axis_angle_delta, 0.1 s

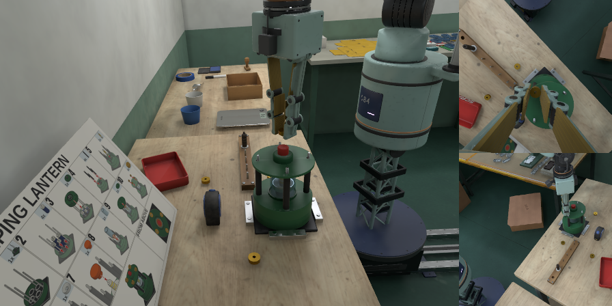R 725 393 204, 0 0 -100, -31 95 0, 23. Base. Camera 1049 998 525, -26 -83 -49, -94 33 -6

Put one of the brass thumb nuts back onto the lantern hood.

position: 0.3 0.0 -0.2; rotation: 0.50 0.11 -0.86 0.1; gripper: 2.2
base: 0.0 0.0 0.0
